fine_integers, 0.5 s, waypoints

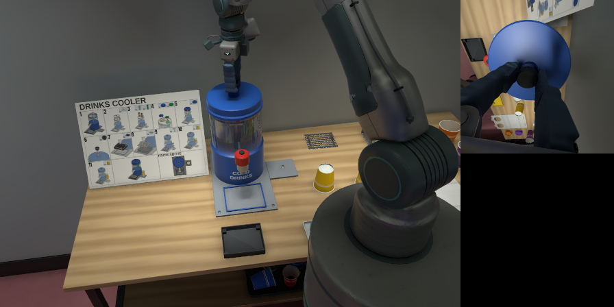R 641 112 342, 0 0 -100, 83 -56 0, 34. Base. Camera -355 441 936, 74 -22 -64, -33 -94 -6
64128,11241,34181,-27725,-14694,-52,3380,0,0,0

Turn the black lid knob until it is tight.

63277,10573,34242,-30845,-5805,-79,0,8,1,-1
